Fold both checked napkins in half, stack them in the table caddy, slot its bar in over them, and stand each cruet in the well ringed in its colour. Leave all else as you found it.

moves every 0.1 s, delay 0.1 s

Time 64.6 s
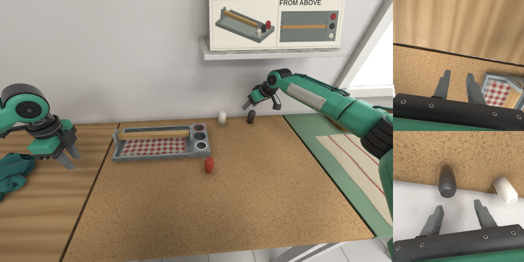C542 R568618427473587540415499447058e620568319 L403604331500600500493500600030e342557262 E495542

hold
R500498498
hold
hold
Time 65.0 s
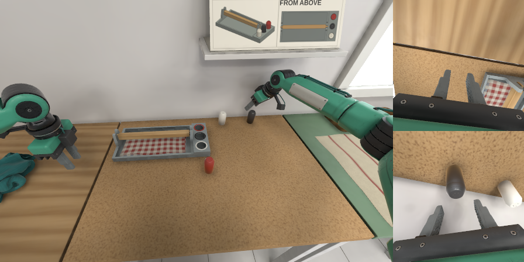C542 R570618428472587540417500444058e620569318 L403604331500600500493500600030e342557262 E496542

R500511498
R500523497501500500500
R501529497
R501525498e497509501
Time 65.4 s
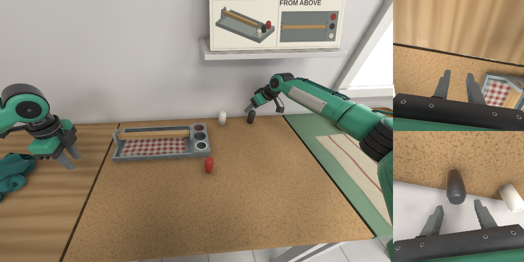C542 R570623428472587541417500444058e620571318 L403604331500600500493500600030e342557262 E496542

R500515499
hold
hold
hold
